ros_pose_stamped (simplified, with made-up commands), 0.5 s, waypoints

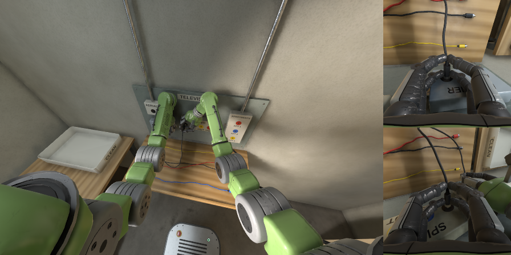R 602 137 254, 0 50 -87, 5 87 50, 0, tips 19 -7 146, 18 8 147, -18 12 146, -18 -11 145. L 615 260 183, -3 14 -99, 3 99 14, 0, tips 19 6 147, 18 -8 148, -18 -12 146, -18 11 146. Base. Head 9 48. Camera 102 14 828, 66 10 -74, 16 -99 0
right_pose: {position: {x: 0.6018, y: 0.1368, z: 0.2539}, orientation: {x: -0.024, y: -0.966, z: -0.256, w: 0.004}}
right_gripper: {position: 0.0000}
right_thumb: {thumb_x: 0.0189, thumb_y: -0.0068, thumb_z: 0.1461}
right_index: {index_x: 0.0184, index_y: 0.0081, index_z: 0.1475}
right_middle: {middle_x: -0.0184, middle_y: 0.0124, middle_z: 0.1455}
right_ring: {ring_x: -0.0184, ring_y: -0.0107, ring_z: 0.1453}
left_pose: {position: {x: 0.6153, y: 0.2596, z: 0.1832}, orientation: {x: -0.012, y: -0.997, z: -0.071, w: 0.014}}
left_gripper: {position: 0.0000}
left_thumb: {thumb_x: 0.0185, thumb_y: 0.0060, thumb_z: 0.1467}
left_index: {index_x: 0.0184, index_y: -0.0081, index_z: 0.1476}
left_middle: {middle_x: -0.0184, middle_y: -0.0122, middle_z: 0.1459}
left_ring: {ring_x: -0.0184, ring_y: 0.0113, ring_z: 0.1458}
base: {forward: 0.0000, left: 0.0000, turn_left: 0.000}
head: {pan: 0.159, tilt: 0.839}

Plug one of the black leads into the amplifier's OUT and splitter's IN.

right_pose: {position: {x: 0.6127, y: 0.1360, z: 0.2528}, orientation: {x: -0.024, y: -0.966, z: -0.257, w: 0.004}}
right_thumb: {thumb_x: 0.0184, thumb_y: 0.0283, thumb_z: 0.1203}
right_index: {index_x: 0.0184, index_y: -0.0411, index_z: 0.1045}
right_middle: {middle_x: -0.0184, middle_y: -0.0333, middle_z: 0.1098}
right_ring: {ring_x: -0.0184, ring_y: 0.0340, ring_z: 0.1106}
left_pose: {position: {x: 0.6148, y: 0.2599, z: 0.1835}, orientation: {x: -0.013, y: -0.997, z: -0.071, w: 0.009}}
left_thumb: {thumb_x: 0.0185, thumb_y: 0.0020, thumb_z: 0.1417}
left_index: {index_x: 0.0184, index_y: 0.0039, index_z: 0.1386}
left_middle: {middle_x: -0.0184, middle_y: 0.0018, middle_z: 0.1389}
left_ring: {ring_x: -0.0184, ring_y: -0.0016, ring_z: 0.1389}
base: {forward: 0.0002, left: 0.0000, turn_left: -0.002}
head: {pan: 0.161, tilt: 0.837}
